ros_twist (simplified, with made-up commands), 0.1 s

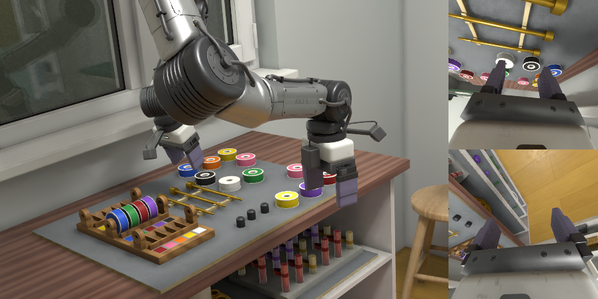R 329 -118 147, 0 0 -100, 64 -77 1, 94. L -41 182 105, 18 30 -94, -86 51 0, 60. Camera 453 -1286 628, -25 92 -31, 97 23 -10

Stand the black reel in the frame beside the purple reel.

right_twist: {linear: {x: 0.000, y: 0.000, z: 0.000}, angular: {x: 0.00, y: 0.00, z: 0.00}}
right_gripper: {position: 0.094}
left_twist: {linear: {x: 0.015, y: 0.110, z: -0.003}, angular: {x: 0.62, y: -0.39, z: 0.02}}
left_gripper: {position: 0.060}
